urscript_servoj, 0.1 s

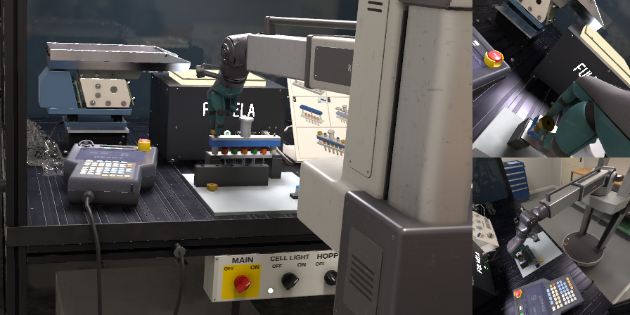R joints -10 87 228 -8 -51 13, 856 144 132, 0 0 -100, 100 0 0, 6, tips 15 29 122, 15 66 123, 6 35 80, -8 30 75, -17 32 65. Torso joints 673. Base. Camera -930 640 509, 93 -29 -23, -28 -96 6
servoj([-0.1807, 1.5141, 0.228, -0.1354, -0.8824, 0.2300])
rq_move(239)
set_thumb([0.015, 0.029, 0.122])
set_index([0.015, 0.066, 0.123])
set_middle([0.006, 0.035, 0.080])
set_ring([-0.008, 0.030, 0.075])
set_little([-0.017, 0.032, 0.065])
set_torso([0.673])
set_base([0.000, 0.000, 0.0000])

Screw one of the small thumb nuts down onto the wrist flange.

servoj([-0.1808, 1.5145, 0.228, -0.1360, -0.8833, 0.2308])
rq_move(228)
set_thumb([0.010, 0.027, 0.122])
set_index([0.019, 0.069, 0.123])
set_middle([0.006, 0.034, 0.081])
set_ring([-0.009, 0.030, 0.075])
set_little([-0.017, 0.032, 0.064])
